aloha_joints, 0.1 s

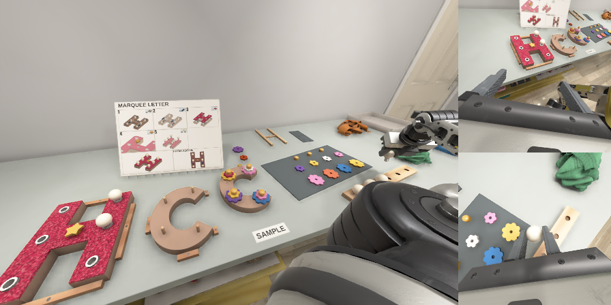R joints 96 128 -89 67 -104 57 4, 35 -851 94, 16 -58 -80, -90 -42 12, 31. L joints 5 58 40 117 -67 97 -30, 348 326 221, 41 -72 -56, -87 -50 0, 110. Torso joints 288. Base. Head -44 32. Camera 105 -62 404, 61 -59 -52, -70 -72 0
[0.086, 1.005, 0.703, 2.045, -1.162, 1.699, -0.520, 1.00, 1.667, 2.241, -1.561, 1.169, -1.820, 0.994, 0.066, 0.28, 0.288, 0.000, 0.000, 0.000, -0.770, 0.550]

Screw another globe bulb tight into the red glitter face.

[0.083, 1.001, 0.704, 2.046, -1.165, 1.700, -0.523, 1.00, 1.632, 2.240, -1.518, 1.267, -1.756, 1.097, -0.007, 0.26, 0.290, 0.000, 0.000, 0.000, -0.772, 0.550]
